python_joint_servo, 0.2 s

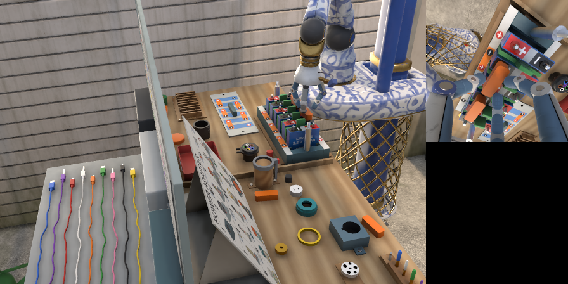R joints -41 14 13 114 -6 53 57, 300 311 139, 2 -2 -100, 100 2 2, 31, tips 0 -29 147, 17 11 146, -18 11 146. Torso joints 532. Base. Camera 785 1513 838, -12 -83 -54, -98 18 -5
arm.servo_j([-0.724, 0.250, 0.235, 1.989, -0.106, 0.921, 0.994])
arm.gripper.move(0.031)
arm.move_thumb(0.000, -0.029, 0.147)
arm.move_index(0.017, 0.011, 0.146)
arm.move_middle(-0.018, 0.011, 0.146)
torso.move(0.532)
base.move(0.000, 0.000, 0.000)

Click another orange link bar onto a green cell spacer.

arm.servo_j([-0.716, 0.221, 0.247, 2.022, -0.070, 0.905, 0.977])
arm.gripper.move(0.036)
arm.move_thumb(0.000, -0.027, 0.146)
arm.move_index(0.022, 0.013, 0.146)
arm.move_middle(-0.022, 0.013, 0.146)
